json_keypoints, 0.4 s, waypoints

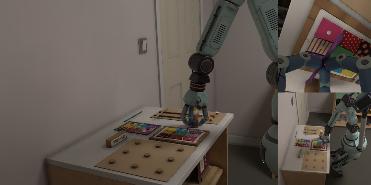R 304 81 853, 18 -4 -98, 97 -15 19, 4, tips 0 -13 133, 7 5 133, -7 5 133. Base. Camera 51 1199 1253, 38 -90 -22, -93 -37 -7
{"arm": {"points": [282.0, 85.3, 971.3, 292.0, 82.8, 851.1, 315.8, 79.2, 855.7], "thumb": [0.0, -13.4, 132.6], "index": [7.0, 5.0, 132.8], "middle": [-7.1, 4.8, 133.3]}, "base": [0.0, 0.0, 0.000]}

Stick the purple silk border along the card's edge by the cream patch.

{"arm": {"points": [255.4, 93.6, 932.9, 266.8, 91.5, 813.0, 286.3, 88.5, 816.6], "thumb": [0.0, -11.2, 131.7], "index": [5.6, 3.7, 131.5], "middle": [-5.4, 2.9, 131.8]}, "base": [0.0, 0.2, 0.000]}
